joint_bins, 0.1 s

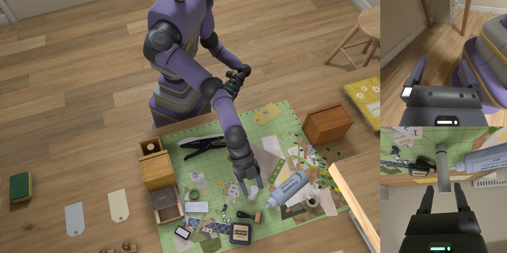R joints 78 4 58 59 -42 -64 -16, 539 -428 847, 54 -39 -75, 60 80 1, 42. L joints 10 1 1 60 69 -93 44, 234 6 590, -21 -93 -30, -93 28 -22, 68. Torso joints 235. Camera 590 -787 1771, -30 43 -85, 88 47 -7

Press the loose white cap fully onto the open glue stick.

129 127 127 132 128 125 127 171 128 128 128 128 128 128 128 255 128
